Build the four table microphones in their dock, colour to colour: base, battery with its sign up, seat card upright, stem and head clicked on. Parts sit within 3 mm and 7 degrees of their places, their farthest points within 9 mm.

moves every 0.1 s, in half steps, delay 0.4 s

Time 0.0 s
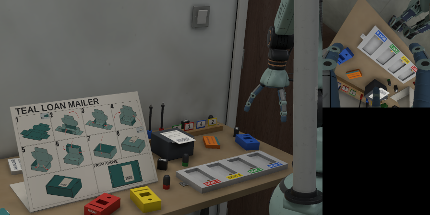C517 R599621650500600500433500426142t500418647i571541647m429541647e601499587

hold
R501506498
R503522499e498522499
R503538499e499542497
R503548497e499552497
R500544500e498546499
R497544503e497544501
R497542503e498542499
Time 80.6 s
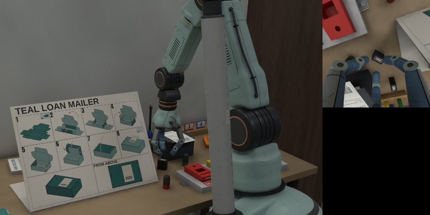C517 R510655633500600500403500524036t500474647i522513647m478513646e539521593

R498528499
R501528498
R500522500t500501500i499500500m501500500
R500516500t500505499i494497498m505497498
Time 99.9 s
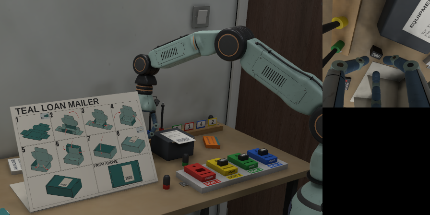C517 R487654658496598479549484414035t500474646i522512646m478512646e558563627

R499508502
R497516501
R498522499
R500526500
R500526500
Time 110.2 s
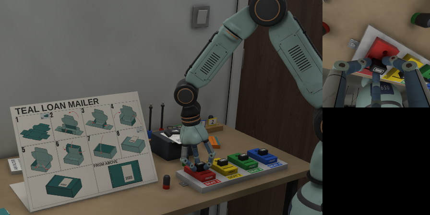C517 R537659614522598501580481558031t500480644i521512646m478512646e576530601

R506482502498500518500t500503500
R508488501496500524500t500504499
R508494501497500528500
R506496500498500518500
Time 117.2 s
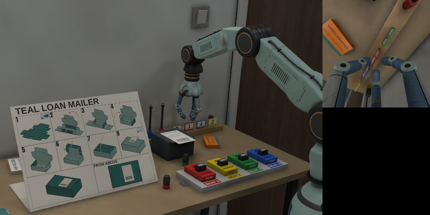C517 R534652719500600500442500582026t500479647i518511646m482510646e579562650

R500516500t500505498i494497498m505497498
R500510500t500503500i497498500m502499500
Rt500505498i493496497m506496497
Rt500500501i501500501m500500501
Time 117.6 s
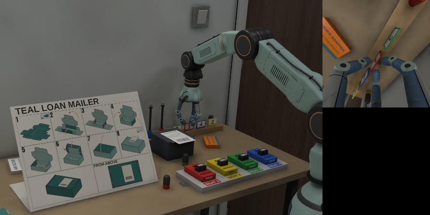C517 R534658719500600500442500582026t500479647i518511646m482510646e578565651

Rt500503499i496497498m504498499
Rt500502501i499499502m500500502
Rt500503501i498499501m502499501
Rt500503501i498499501m502499501
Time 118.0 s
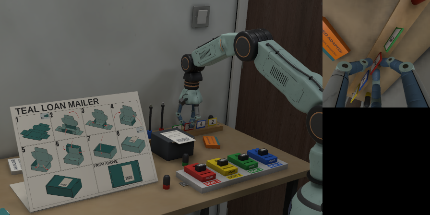C517 R534659719500600500442500582015t500484645i513508645m486508645e578565651

Rt500504500i496498500m503498500
Rt500505500m504498500
Rt500505500i496498500m504498500
Rt500499500i500499500m504498500
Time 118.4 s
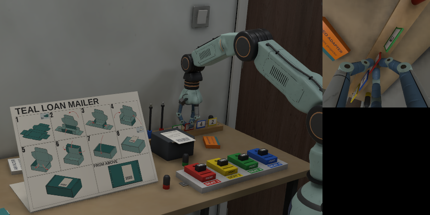C517 R534659719500600500442500582012t500486647i512507646m488507646e578565651

Rm504497500
Ri501500499m505496499
Rt500503499i497499499m502498499
Rt500510496i490494495m509494494
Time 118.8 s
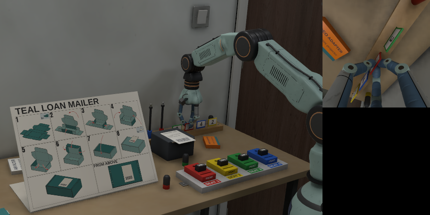C517 R534659719500600500442500582006t500489647i509506647m491506647e578565651

Rt500515492i483490489m515490488
Rt500516491i481489487m519488485
R500498500m518489486
R500488500
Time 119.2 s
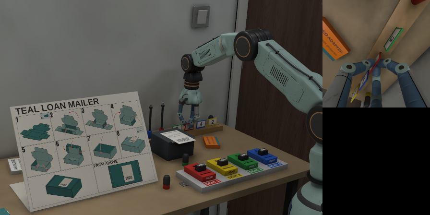C517 R534659719500600500442500582002t500489647i508505646m494504647e578565651

R500474500
R501460496
R501452490
R504450470
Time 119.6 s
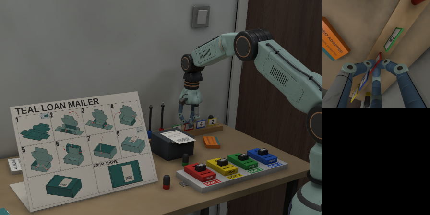C517 R534658719500600500442500582000t500490646i506504645m495504646e578565651

R507452447
R508452425
R509456410
R507462401
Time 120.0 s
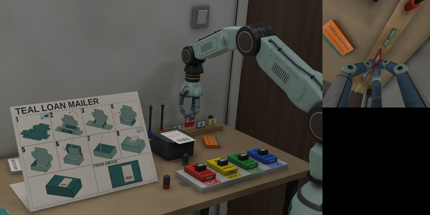C517 R534650717500600500442500582000t500490646i506504645m495504646e579561649

R507470401
R507476397
R507482397
R507488397
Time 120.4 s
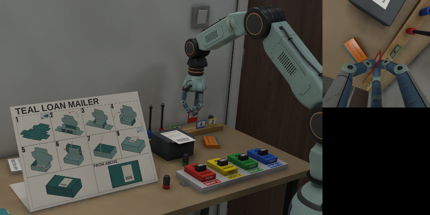C517 R536640700500600501442499582000t500490646i506504645m495504646e582545638

R507492397
R507494397
R507496397
R507500395
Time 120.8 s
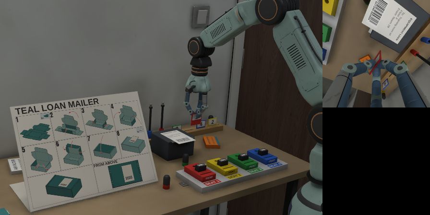C517 R538636674500600501442499582000t500490646i506504645m495504646e589529619

R505502394497502501500
R507504397
R507506397
R507512397
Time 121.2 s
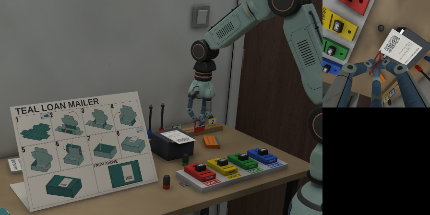C517 R540635651500600501442499582000t500490646i506504645m495504646e594522607

R507516397
R506522405
R505528415
R503536440
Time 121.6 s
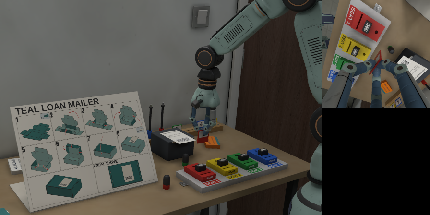C517 R541637628499600500443499582000t500490646i506504645m495504646e600518599

R503538465
R501536484
R500532494
R500518500
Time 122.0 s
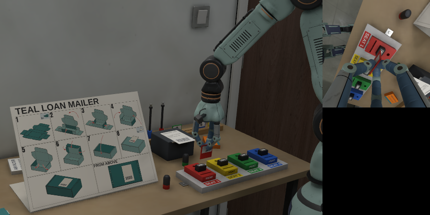C517 R542643610500600500443500582000t500490646i506504645m495504646e600517596

hold
R500500500
hold
hold
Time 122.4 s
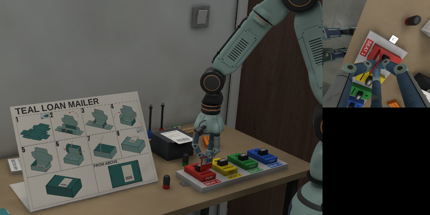C517 R543649608500600500443500582000t500490646i506504645m495504646e595519597

R499502502497498497500
R501506504495496496500
R498508506494498498500
R501508504497498497500
R502510501
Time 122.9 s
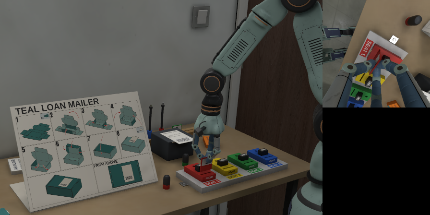C517 R543649608500600499443501582000t500490646i506504645m495504646e595519597

R500510500
R500510500
R500508500
hold
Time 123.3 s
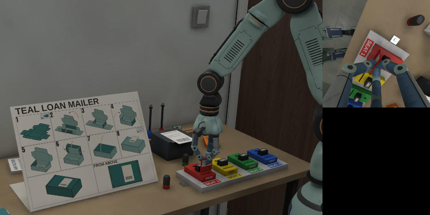C517 R543651609503600496441505581000t500490646i506504645m495504646e592520598

R500502500
hold
hold
R500506500
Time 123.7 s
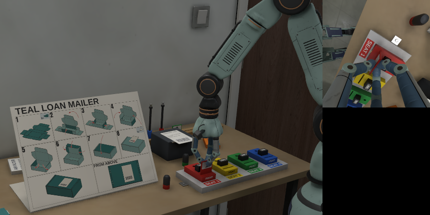C517 R543653609503600496441505581000t500490646i506504645m495504646e591521599

R500512500
R500512500
R500510500
R500508500
R500506500
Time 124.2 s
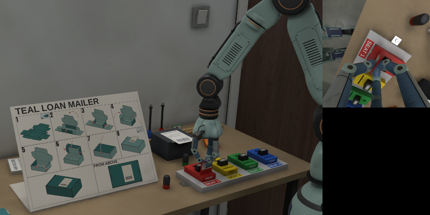C517 R543654609502600496441505581000t500490646i506504645m495504646e591521599

R500504500
Rt500512494i487492491m514492491
Rt500504498i495497497m505497497
Rt500499500i501500500m499500500
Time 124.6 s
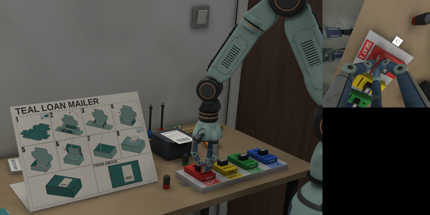C517 R543656609503600496441505581000t500490646i506504645m495504646e589522599

Rt500497500i503501500m497501500
Rt500496500i504502500m496502500
hold
Rm497502500
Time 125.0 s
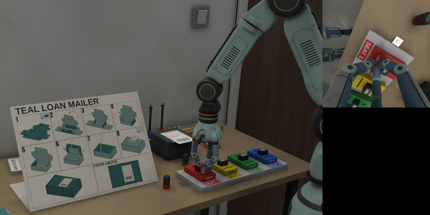C517 R543657609503600496441505581000t500490646i506504645m495504646e588523599

Ri503501501m496502500
Ri503501501
R500486500t500499500
R500470500
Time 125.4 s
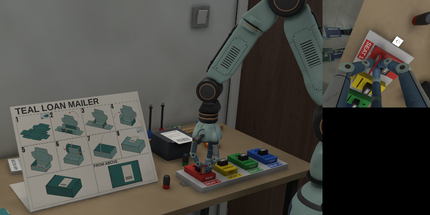C517 R543656609503600496441505581009t500485646i510506645m491506646e588523599

R501458503i501501500m499500500
R503454511t500495500i505503500m495503500
R505458529
R508464551
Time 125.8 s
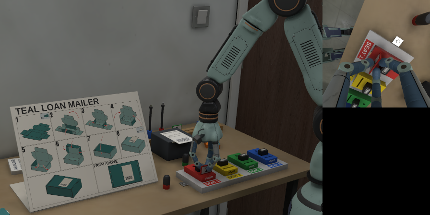C517 R543654609503600496441505581014t500484646i513507646m487508646e591521599

R513472576
R516478594500502500500
R517484602
R518488605502500501500
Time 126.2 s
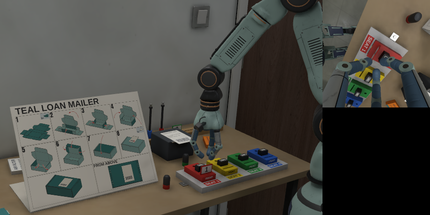C517 R543645613502600496441504581023t500480646i517510646m483510646e598518598

R518492605
R518496605
R518498605504500499500
R517498607
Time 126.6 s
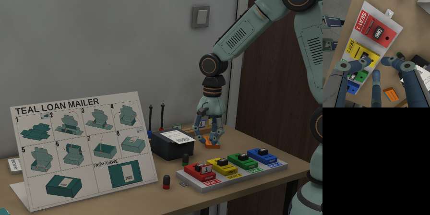C517 R546641631502600495442505581025t500479646i518510646m482511646e599519601

R517498607
R517500607502502501500
R516500604
R516500604504500501500
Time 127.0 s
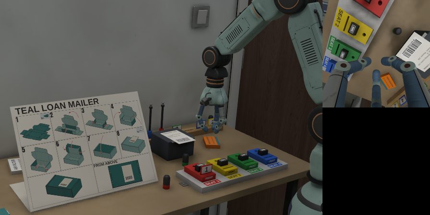C517 R551639657501600497442503581025t500479646i518510646m482511646e596523612

R516502606
R516504606
R514506606
R514508606504502501500
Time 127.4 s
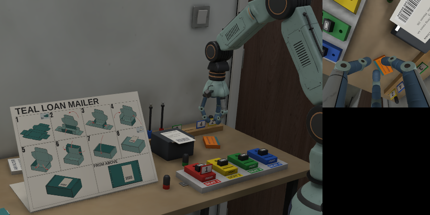C517 R555639681501600497442503582025t500479646i518510646m482511646e593529624

R514510606
R512512603
R507518601
R502522595
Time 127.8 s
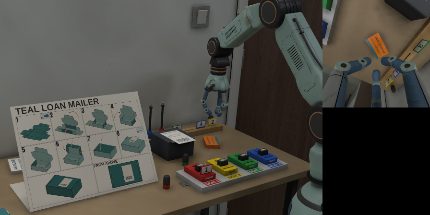C517 R557639701501600498442502581025t500479646i518510646m482511646e592536634

R500526576
R498530552
R498530527
R499528510
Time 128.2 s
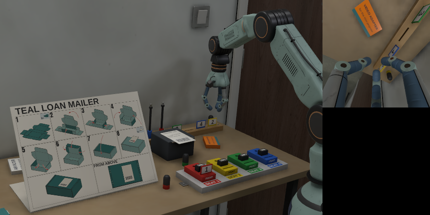C517 R560643727500600499443501582025t500479646i518510646m482511646e591556653

R499516502
R500506500502500501500
hold
hold
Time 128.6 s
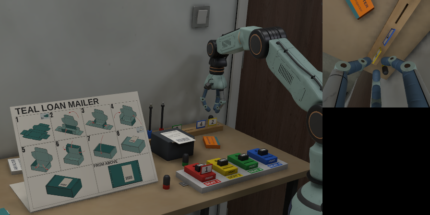C517 R560648736500600499443501582025t500479646i518510646m482511646e591565659

R500508500
R498516499
R498524499
R499528502
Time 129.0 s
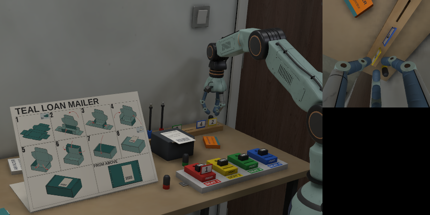C517 R560650737500600500443500582025t500479646i518510646m482511646e591565659

R500530500
R500526500t500503500i498499500m502498500
R500516500t500504498i495497498m504497498
R500510500t500502500i498499500m502499500
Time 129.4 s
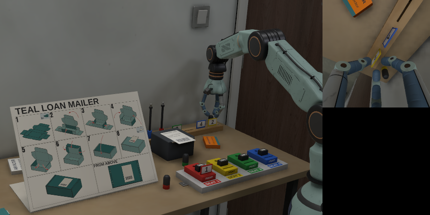C517 R559654737500600500443500582025t500479646i518510646m482511646e591567660

Rt500504499i494497498m505497498
Rt500499501i501501501m499500501
Rt500503499i495497498m504498499
Rt500503501i499499501m501500502
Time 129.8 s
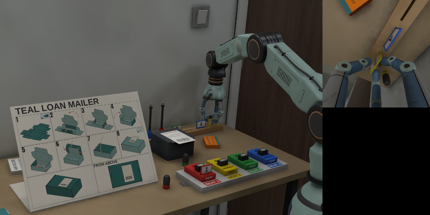C517 R559659737500600500443500582019t500482645i515509646m485509645e590569661

Ri498499501m502499501
Rt500503501i499499502m502499501
Rt500504500i497498500m504498500
Rt500505500i496498500m504498500
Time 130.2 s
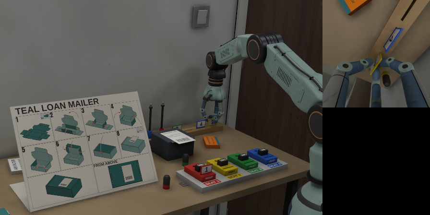C517 R559659737500600500443500582016t500483646i513508645m486508645e590569661

Rt500505500i495497500m504497500
Rt500499500i501500500m504497500
Rt500499499i501500499m505496499
Rt500502499i498498499m504497499
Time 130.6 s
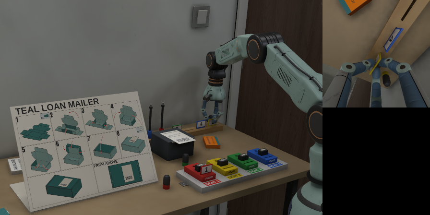C517 R559659737500600500443500582008t500489647i510506647m490506647e590569661

Rt500510496i490494495m508495495
Rt500516493i483490490m514491490
R500498500t500519490i480488486m519488485
R500488500
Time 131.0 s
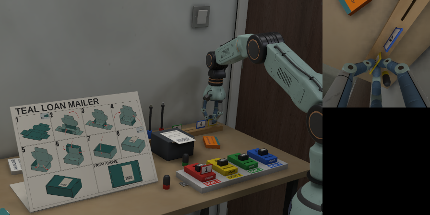C517 R559659737500600500443500582005t500488647i510506647m493505647e590569661

R500474500t500517490
R499460496m517487486
R499452489i482487487
R502458469
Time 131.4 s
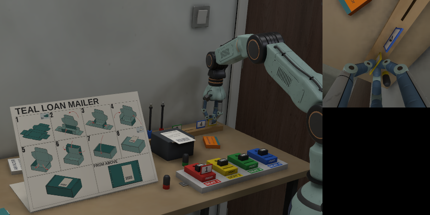C517 R559659737500600500443500582000t500491647i506505646m495505646e590568660

R504464449
R504470423
R502472404
R503476394
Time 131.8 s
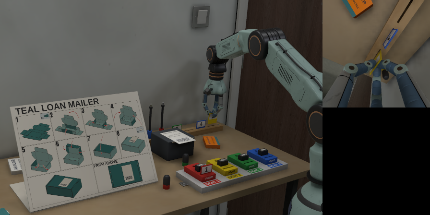C517 R559650735500600500443500582000t500491647i506505646m495505646e591561657

R503482394
R502486393
R502488393
R502488391
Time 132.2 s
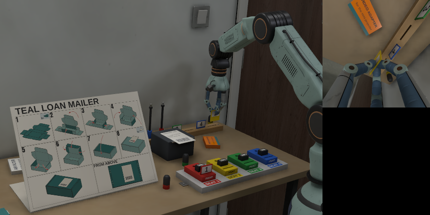C517 R560644717500600501443499582000t500491647i506505646m495504646e592543643

R502490391
R502492393i483487487m516487487
R502492393
R502494393
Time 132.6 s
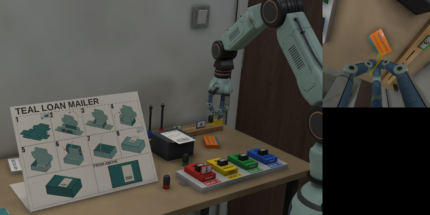C517 R561641693500600501443499582000t500491647i506505646m495504646e595530627

R502496391
R501496395
R501498395
R502502393
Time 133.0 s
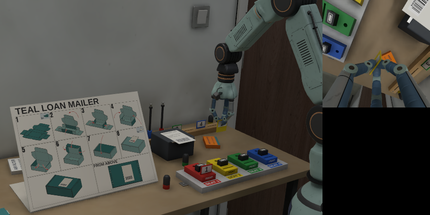C517 R561640670500600501443499582000t500491647i506505646m494504646e599521612

R501504395
R502510399
R501518414
R500528437
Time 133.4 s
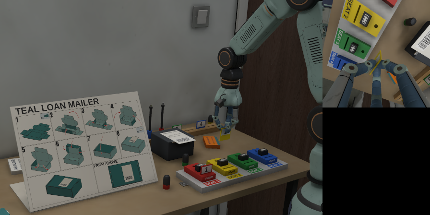C517 R562639649500600501443499582000t500491647i506505646m494504646e604517602

R500532462t499517490i484486487m515486487
R499534483
R499532496
R498520499
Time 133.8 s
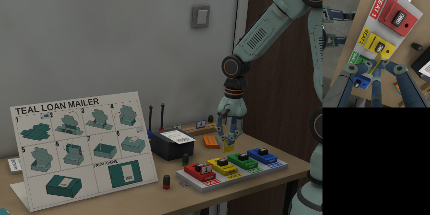C517 R562642626500600501443499582000t500491647i506505646m494504646e610514595

hold
hold
hold
R499502502496498499500
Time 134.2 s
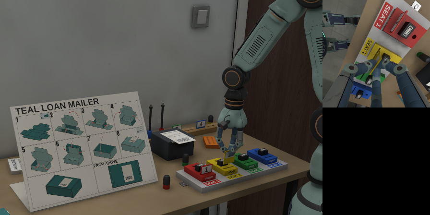C517 R562649622500600500443500582000t500491647i506504646m494504646e605516597

R499506502494496498500
R499508504494498498500
R499508502
R500508500
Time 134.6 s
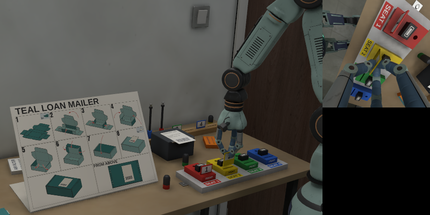C517 R562650622500600499443500582000t500491647i506504646m494504646e605516598

R501510498501498498500
R500510500
R500508500500500500500
hold
